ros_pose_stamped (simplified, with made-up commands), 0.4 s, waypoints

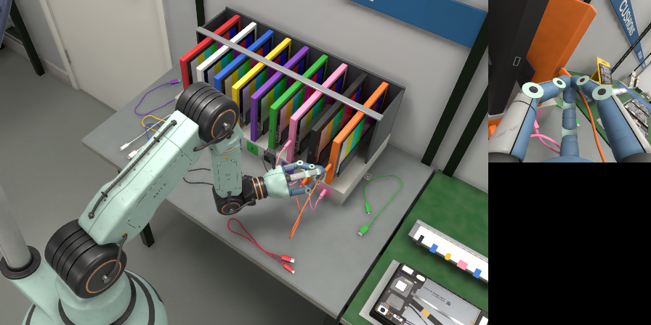R 554 -196 157, 78 -61 11, -62 -78 2, 0, tips 0 -6 147, 4 4 149, -8 4 146. Base. Camera -185 -526 1205, 48 38 -79, 61 -79 -1
pose: {position: {x: 0.5544, y: -0.1957, z: 0.1567}, orientation: {x: 0.633, y: -0.210, z: 0.701, w: 0.252}}
gripper: {position: 0.0000}
thumb: {thumb_x: 0.0000, thumb_y: -0.0062, thumb_z: 0.1472}
index: {index_x: 0.0042, index_y: 0.0042, index_z: 0.1487}
middle: {middle_x: -0.0078, middle_y: 0.0041, middle_z: 0.1462}
base: {forward: 0.0000, left: 0.0000, turn_left: 0.000}

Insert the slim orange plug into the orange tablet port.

pose: {position: {x: 0.5612, y: -0.1957, z: 0.1574}, orientation: {x: 0.656, y: -0.225, z: 0.680, w: 0.237}}
gripper: {position: 0.0004}
thumb: {thumb_x: 0.0000, thumb_y: 0.0018, thumb_z: 0.1431}
index: {index_x: -0.0062, index_y: -0.0038, index_z: 0.1420}
middle: {middle_x: -0.0008, middle_y: 0.0003, middle_z: 0.1424}
